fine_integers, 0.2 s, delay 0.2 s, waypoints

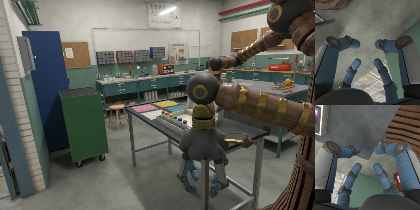R 429 -71 247, 0 0 -100, -70 71 0, 52, tips 0 -36 178, 36 0 179, 0 36 179, -36 0 179. L 230 604 221, 0 -4 -100, -87 49 -1, 56, tips 0 37 179, 38 0 179, 0 -38 179, -38 0 179. Base. Camera 52 1057 590, 57 -78 -26, -82 -58 -5
42875,-7087,24744,-11928,29062,-62,5171,0,-3551,17847,3598,14,17867,26,3580,17892,-3559,-32,17853,23016,60383,22126,15681,-26951,479,5576,0,3749,17879,3779,18,17909,21,-3788,17856,-3775,-42,17910,0,0,0

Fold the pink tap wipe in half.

42969,-7128,24803,-11929,29062,-62,5184,0,-3560,17847,3608,14,17862,25,3522,17842,-3570,-31,17849,23116,56779,21126,13685,-27468,1535,5511,0,3812,17874,3855,18,17909,21,-3723,17848,-3837,-41,17912,4,-70,0
